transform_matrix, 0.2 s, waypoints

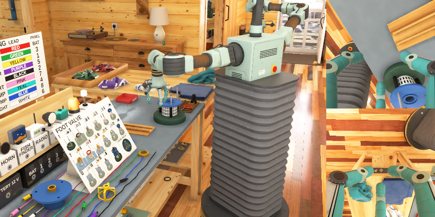R 372 -500 1170, 0 0 -100, 0 100 0, 30, tips 0 -23 146, 20 12 147, -20 12 147. L 262 473 972, 0 -1 -100, 81 58 -1, 71, tips 0 46 147, 37 -21 146, -37 -21 146. Base. Camera -1099 1510 1601, 73 -58 -36, -62 -78 -1
right matrix: -1.000 0.002 -0.001 0.372 0.002 1.000 0.002 -0.500 0.001 0.002 -1.000 1.170; gripper: 0.030; thumb: 0.000 -0.023 0.146; index: 0.020 0.012 0.147; middle: -0.020 0.012 0.147
left matrix: -0.582 0.813 -0.005 0.262 0.813 0.582 -0.009 0.473 -0.005 -0.009 -1.000 0.972; gripper: 0.071; thumb: 0.000 0.046 0.147; index: 0.037 -0.021 0.146; middle: -0.037 -0.021 0.146
base: 0.000 0.000 0.000

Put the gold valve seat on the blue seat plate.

right matrix: -1.000 0.001 -0.001 0.372 0.001 1.000 0.001 -0.500 0.001 0.001 -1.000 1.171; index: 0.019 0.011 0.147; middle: -0.019 0.011 0.147
left matrix: -0.720 0.694 -0.001 0.225 0.694 0.720 -0.002 0.528 0.000 -0.002 -1.000 0.959; gripper: 0.066; thumb: 0.000 0.044 0.147; index: 0.036 -0.021 0.146; middle: -0.036 -0.021 0.146
